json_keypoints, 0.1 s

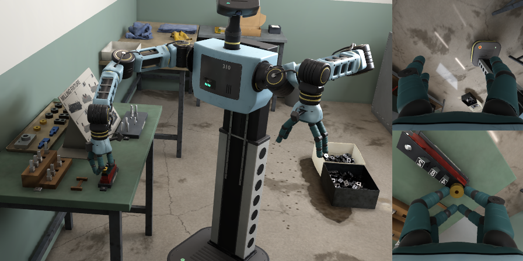R 581 -159 70, 0 0 -100, 16 99 0, 22, tips 18 -20 130, 19 18 130, -19 7 127, -19 -7 127. L 329 473 318, 0 0 -100, 0 -100 0, 112, tips 19 66 131, 19 -66 131, -19 -66 131, -19 66 131. Base. Camera 1428 949 867, -71 -57 -41, -64 76 5
{"right": {"points": [580.2, -159.0, 190.4, 577.3, -180.3, 70.5, 584.2, -138.7, 70.4], "thumb": [18.4, -20.2, 130.3], "index": [18.6, 18.1, 130.5], "middle": [-18.6, 7.2, 126.9], "ring": [-18.6, -7.2, 127.1]}, "left": {"points": [329.5, 472.9, 437.8, 329.3, 407.0, 317.9, 329.3, 538.7, 317.8], "thumb": [18.6, 66.1, 131.0], "index": [18.6, -66.2, 131.0], "middle": [-18.6, -66.2, 131.0], "ring": [-18.6, 66.1, 131.0]}, "base": [0.0, 0.0, 0.000]}

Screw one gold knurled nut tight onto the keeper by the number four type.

{"right": {"points": [580.4, -160.2, 190.9, 575.3, -182.5, 71.0, 585.9, -139.2, 70.8], "thumb": [18.4, -21.1, 130.1], "index": [18.6, 19.5, 130.3], "middle": [-18.6, 8.6, 126.5], "ring": [-18.6, -8.5, 126.8]}, "left": {"points": [329.2, 473.1, 437.7, 328.9, 407.2, 317.8, 328.9, 538.9, 317.7]}}
